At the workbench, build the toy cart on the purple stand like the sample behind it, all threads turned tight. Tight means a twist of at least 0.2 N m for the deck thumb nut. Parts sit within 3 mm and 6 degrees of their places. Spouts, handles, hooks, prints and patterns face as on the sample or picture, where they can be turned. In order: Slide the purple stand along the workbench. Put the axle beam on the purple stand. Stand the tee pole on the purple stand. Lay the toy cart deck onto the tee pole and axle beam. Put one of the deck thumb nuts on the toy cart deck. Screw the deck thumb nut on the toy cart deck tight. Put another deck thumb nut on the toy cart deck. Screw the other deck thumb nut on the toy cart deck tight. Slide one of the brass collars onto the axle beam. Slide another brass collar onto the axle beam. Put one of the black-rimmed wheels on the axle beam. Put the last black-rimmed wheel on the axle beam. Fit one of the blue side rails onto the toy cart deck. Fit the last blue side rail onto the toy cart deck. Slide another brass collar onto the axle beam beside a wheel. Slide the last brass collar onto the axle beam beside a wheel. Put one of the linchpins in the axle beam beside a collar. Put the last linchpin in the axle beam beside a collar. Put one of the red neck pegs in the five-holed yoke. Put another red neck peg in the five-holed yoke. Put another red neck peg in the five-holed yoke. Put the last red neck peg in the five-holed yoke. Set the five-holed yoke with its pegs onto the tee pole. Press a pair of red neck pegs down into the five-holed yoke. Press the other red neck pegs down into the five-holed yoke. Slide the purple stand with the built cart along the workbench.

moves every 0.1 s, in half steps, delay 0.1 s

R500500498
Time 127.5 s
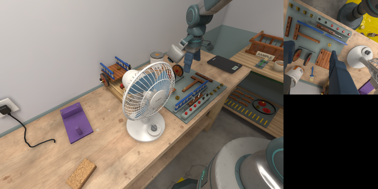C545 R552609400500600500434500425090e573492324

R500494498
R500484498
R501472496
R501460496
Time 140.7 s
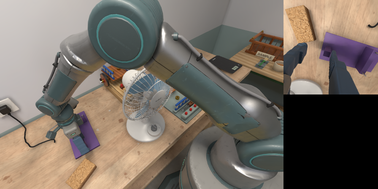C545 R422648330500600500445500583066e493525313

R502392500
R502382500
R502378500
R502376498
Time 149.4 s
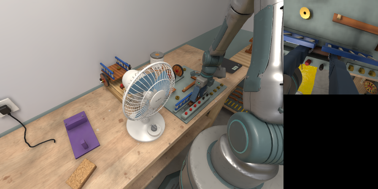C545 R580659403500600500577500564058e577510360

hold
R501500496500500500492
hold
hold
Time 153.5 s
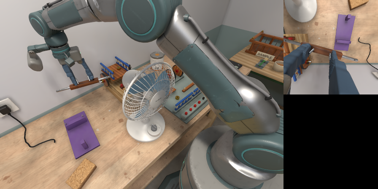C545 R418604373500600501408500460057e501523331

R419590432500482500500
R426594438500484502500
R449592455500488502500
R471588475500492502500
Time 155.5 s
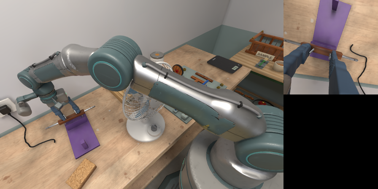C545 R396642356500600500416500445057e482549326

hold
hold
hold
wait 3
R504506501
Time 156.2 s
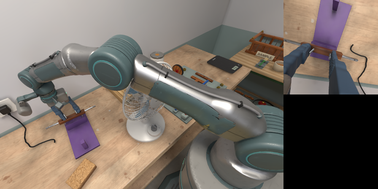C545 R397642356500600500416500445057e482549326

R504514501
R504518501
R502516498
R502514498
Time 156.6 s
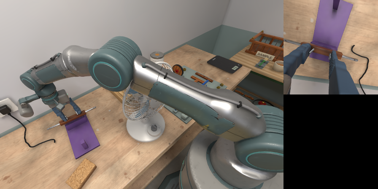C545 R397644356500600500416500445057e482550326

R502514500
R504518501
R504516501
R504512499
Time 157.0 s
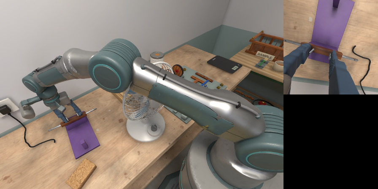C545 R397648356500600500416500445057e481551326

hold
hold
R504504501500500500510
R504504501500500500508
hold
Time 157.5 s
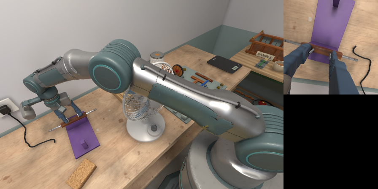C545 R397648356500600500416500445058e481552326

hold
R504498499
R502490498
R500472498
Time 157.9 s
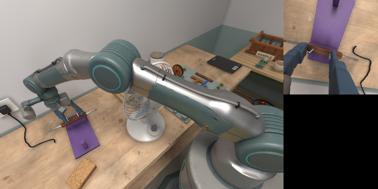C545 R397648356500600500416500445065e481552326

R500450500
R506428501
R513410507
R536406523500502500500
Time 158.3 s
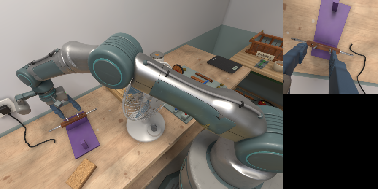C545 R397637356500600500416500445065e483548326

R566414544
R592428562500504500500
R605438571500506500500
R609448570498506500500
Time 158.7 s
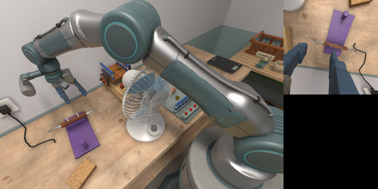C545 R411620366499600501415499447065e493532328

R611458569498508500500
R616468568500512500500
R620474567500516500500
R623482561500518500500
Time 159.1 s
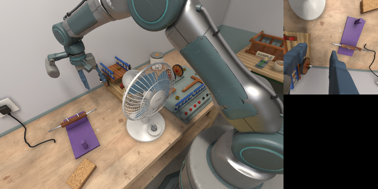C545 R433612380498600500412498453065e508517333

R626488560500520500500
R627494556500522502500
R627496554498524502500
R628500552498526502500
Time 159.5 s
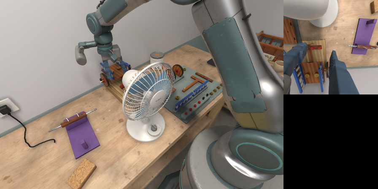C545 R459609393496600499406496467065e524507335

R626504551500528502500
R628508550500528502500
R629508548500528502500
R629510548502528502500
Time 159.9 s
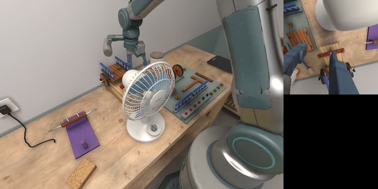C545 R485610404493600499401493486065e537501337

R627512546502530502500
R627514546502530502500
R627516547502532502500
R629516546502532502500
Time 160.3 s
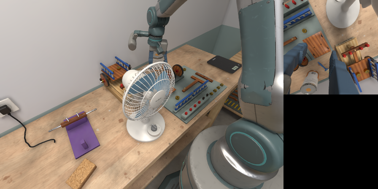C545 R511613414490600501401490507065e549499340

R629518546502532502500
R629520546502532502500
R627522546502534502500
R627524546502536502500
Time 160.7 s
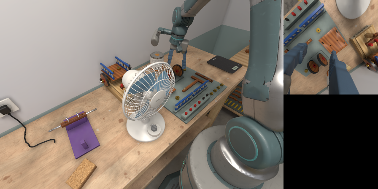C545 R537616424488599504405487529065e560499344

R626528543503538503500
R624540541505544503500
R619554537505550503500
R602568530505550503500
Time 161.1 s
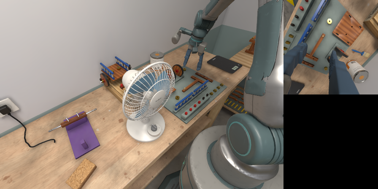C545 R563623433486599509418483555065e570502350

R577576522505542503500
R547576511504528501500
R520566503502514498500
R504550499
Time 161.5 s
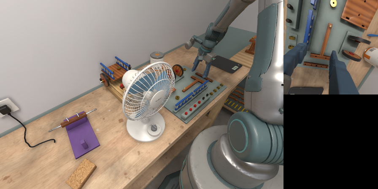C545 R577638437486598515436480574065e578508358

R498536498
R498522498
R498510498
hold
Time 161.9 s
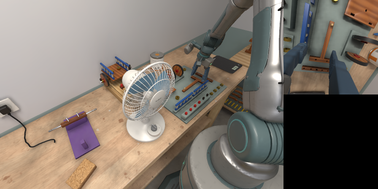C545 R577644437487598515436480574065e579512363

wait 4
R497500495
hold
hold
R500502498
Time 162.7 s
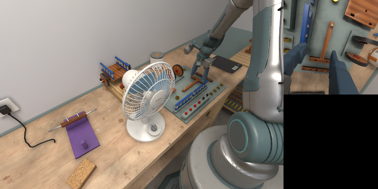C545 R577644437487598515436480574065e578512363

hold
hold
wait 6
R500516498500500500460
R500534498500500500460
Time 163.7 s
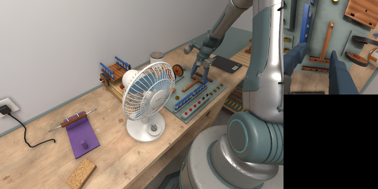C545 R577644437487598515436480574065e578512363

R500552498500500500460
R500558498500500500465
R500560498
R500556498
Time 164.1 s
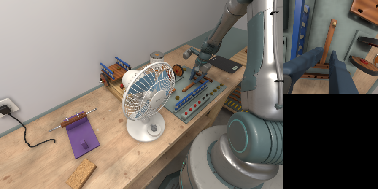C545 R577655437487598515436481574023e579517368

R500544498
R501532496
R501516496
R500506498
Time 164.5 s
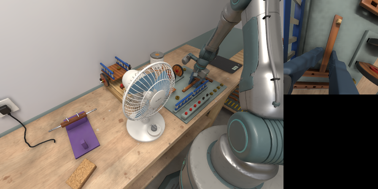C545 R577663437487598515436481574023e580523373

R500500498
hold
R501500496502500500492
hold
R500500498
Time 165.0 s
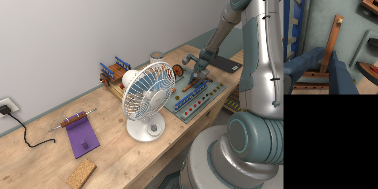C545 R577664437487598515436480574023e580523373

hold
hold
hold
R500484498500500500497
R498464498
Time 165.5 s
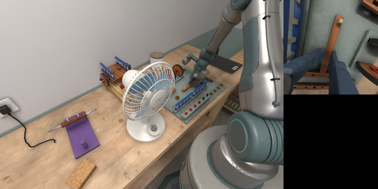C545 R577663437487598516436480574017e580523373

R497436497
R489418495
R459406491500496500500
R424410485498492500500
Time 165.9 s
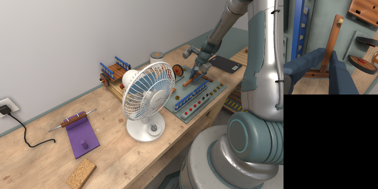C545 R576652437487598516436480574017e579516367

R397420483498490500500
R387430482500490500500
R384436480500488502500
R382440479500488502500
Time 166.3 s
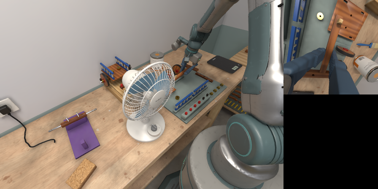C545 R554633434487598515431480570017e569507356

R380442479500488502500
R378446478500488502500
R378448476500488502500
R377452472500486502500
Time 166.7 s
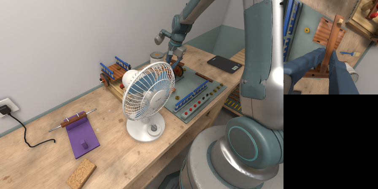C545 R530621429485598513425480564017e559502348

R378454468500484500500
R377458462500484500500
R379462456500484502500
R380466450500482502500
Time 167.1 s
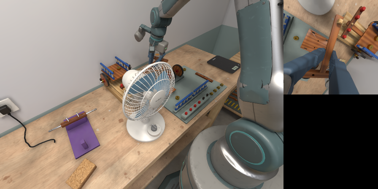C545 R504612422485598511419481555017e550500343

R381470444500480502500
R381476438500478502500
R385482430500476502500
R388488425500476502500
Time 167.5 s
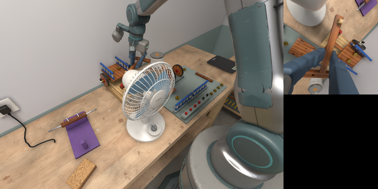C545 R483607412483598509413481545017e541500338

R393494420500474502500
R396498415500474502500
R399504411500472502500
R400508409500470502500
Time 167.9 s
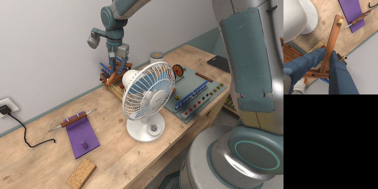C545 R458605394482598506405481526017e533501332

R400512407500468502500
R403516406500466502500
R405520406498464502500
R409526405498460502500
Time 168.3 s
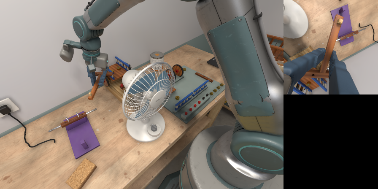C545 R437607375481598502402481504017e523504327

R413538404498454502500
R419550404500448502500
R429564408500444502500
R438574414498444502500
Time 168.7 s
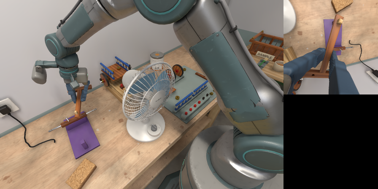C545 R419615355482598495406481471017e511511323

R455582436498456502500
R472582461500472502500
R489570483499486504500
R499554496
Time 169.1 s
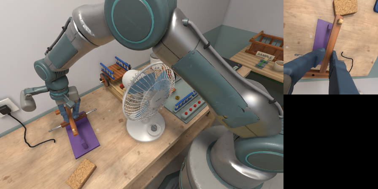C545 R411629344484598490417481448017e499521321

R504540501
R504528501
R504516501
hold
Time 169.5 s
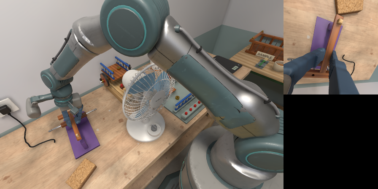C545 R410638343483598489418480446017e496524322

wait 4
R504500501
hold
R504500501
hold
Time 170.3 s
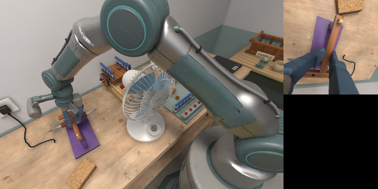C545 R411639343483598489418480446017e496524323

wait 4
R500506500498500500500
R500512500498500502500
R500514500
R502514500
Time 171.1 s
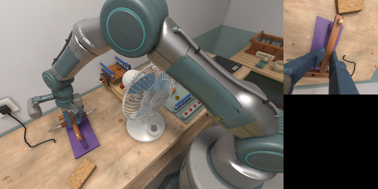C545 R410640344483598488418479446017e496525323

R502518500
R502522500
R502524498
R502524498
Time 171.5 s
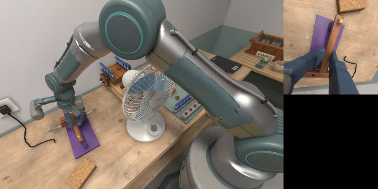C545 R410644344483598488418479446017e494527324

R502524498
R502522500
R502514500
hold
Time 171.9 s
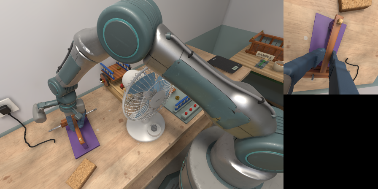C545 R410648344483598488418479446017e493529324

hold
R502500498498498500521
hold
R502500500500500500500
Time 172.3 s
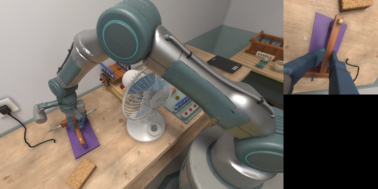C545 R410649343483598487419479446017e493530325

hold
hold
hold
R502496498
R500488498
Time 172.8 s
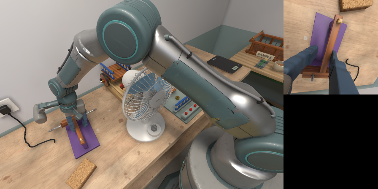C545 R410649344483598488418479446038e493530325

R500472500500500502500
R500452502501500504500
R514428509503502505500
R538410521507506506500
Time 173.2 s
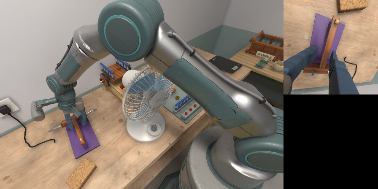C545 R410643344482598488419478446038e495527324

R563406539511510507500
R577410557517514508500
R582418572523516507500
R582422580528518511500
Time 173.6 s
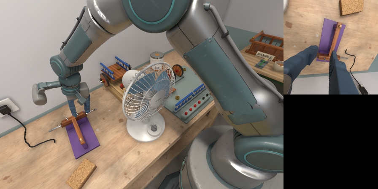C545 R420625351476597496416478450038e509511322

R581424586530520513500
R580422588529520515500
R578420588531518517500
R577418585530516519500
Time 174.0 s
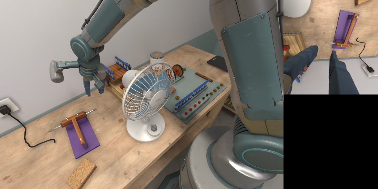C545 R436609368468593518412478457038e528498318

R577416583530516521500
R578416581530516523500
R581414578525520526500
R584412573519526533500
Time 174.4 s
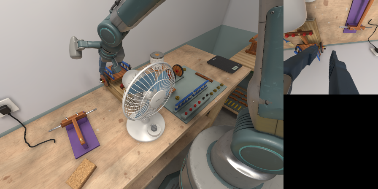C545 R450594383459583538412474461038e546490313

R589414570511532542500
R594418565506536546500
R600422566503540548500
R608428568501540548500
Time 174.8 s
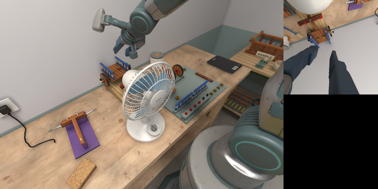C545 R467576398449566555415455475038e561486305

R615436570502540546500
R622444569503538542500
R627458564505534534500
R632474559509526523500
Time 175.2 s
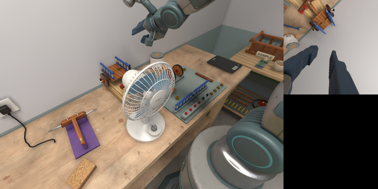C545 R491561413447546571433426498038e569485297

R634500551507520514500
R631528544502516509500
R621560534494514507500
R608588523487512505500
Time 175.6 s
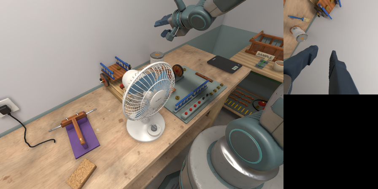C545 R517560423452537580444418504038e571485296

R590608512480510506500
R573622504474510504500
R558632497472508504500
R547634490471508502500
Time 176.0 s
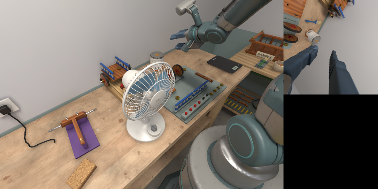C545 R536580427456545578448417518038e570486308

R537638484469506501500
R528640478469506501500
R520640474469506499500
R513638470469504499500
